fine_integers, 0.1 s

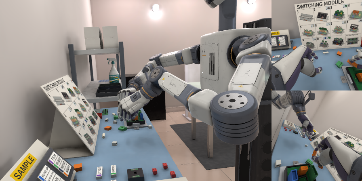R 503 -81 95, 19 58 -79, 45 66 60, 10, tips 15 29 124, 16 63 125, 7 45 63, -10 42 56, -22 42 51. L 515 65 98, 13 -48 -87, -97 -26 0, 19, tips 15 -23 124, 15 -71 125, 6 -43 74, -10 -40 65, -22 -39 59. Base. Camera 560 860 351, -11 -98 -18, -99 12 -6
50268,-8116,9453,7901,28386,10059,1021,1523,2874,12410,1639,6320,12539,665,4471,6280,-1042,4248,5599,-2197,4184,5072,51456,6472,9780,21943,-16810,5887,1902,1459,-2315,12419,1512,-7088,12534,607,-4344,7425,-953,-3999,6545,-2151,-3945,5916,0,0,0

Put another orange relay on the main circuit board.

49412,-9264,9869,11794,28334,10033,0,1664,4487,11929,1786,4775,12025,663,4473,6270,-1016,4235,5620,-2158,4183,5066,51483,6467,9777,21951,-16815,5890,1879,1495,-2321,12387,1493,-7026,12525,567,-4362,7384,-954,-4002,6559,-2137,-3945,5920,-3,-3,-1
